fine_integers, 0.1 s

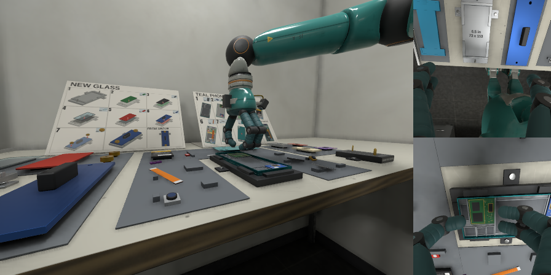R 474 -238 32, -1 0 -100, -100 0 1, 41, tips 0 -30 130, 12 28 131, -12 29 131. L 367 217 214, 0 0 -100, 0 -100 0, 126, tips 0 75 145, 12 -74 147, -12 -74 147. Base. Camera 178 -33 89, 93 -36 -8, -36 -93 0
47412,-23839,3216,22163,-22194,-34,4096,0,-2983,12966,1152,2791,13060,-1151,2854,13097,36694,21725,21437,31408,9,4,12610,0,7514,14545,1151,-7404,14656,-1152,-7404,14655,0,0,0

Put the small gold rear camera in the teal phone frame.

47158,-24491,3616,22167,-22189,-33,3148,0,-2491,12966,1151,2291,13060,-1152,2354,13097,36691,21701,21432,31407,10,4,12610,0,7514,14545,1151,-7403,14656,-1152,-7404,14655,-8,2,0
